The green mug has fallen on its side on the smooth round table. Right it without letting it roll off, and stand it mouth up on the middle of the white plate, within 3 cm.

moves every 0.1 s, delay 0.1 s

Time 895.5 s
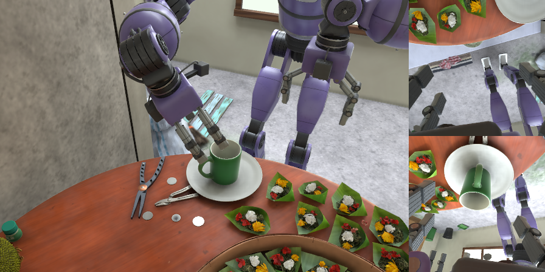C540 R500626393542589518462499593128e477578466 L568620411500600500410500543128e652565406

hold
hold
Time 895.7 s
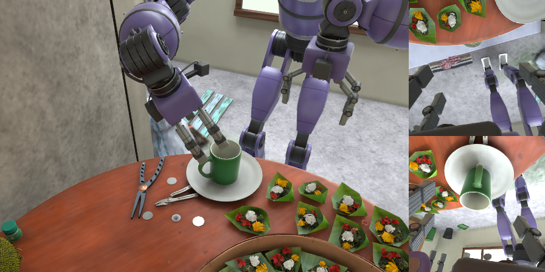C540 R500626393542589518462500593128e477578466 L568619411500600500410500543128e652565406

hold
hold
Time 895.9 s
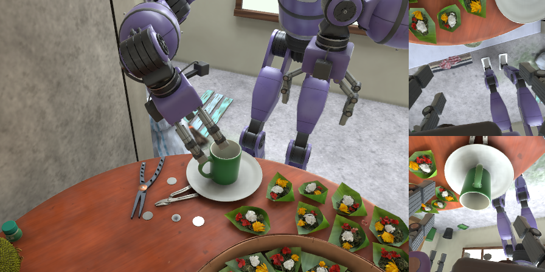C540 R500626393542589517462500593128e477578466 L568619411500600500410500543128e652565406

hold
hold
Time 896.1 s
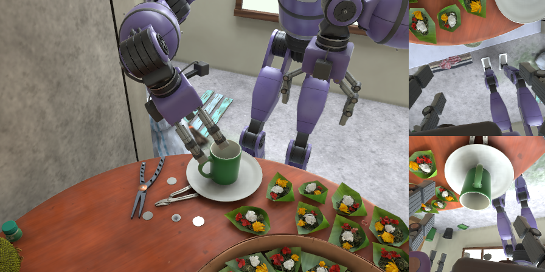C540 R500626393542589517462500593128e477578466 L568619411500600500410500543128e652565406

hold
hold
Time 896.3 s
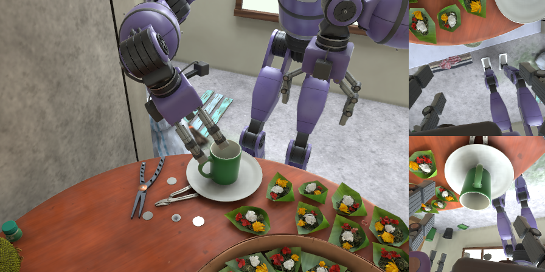C540 R500626393542589517462500593128e477578466 L568619411500600500410500543128e652565406

done
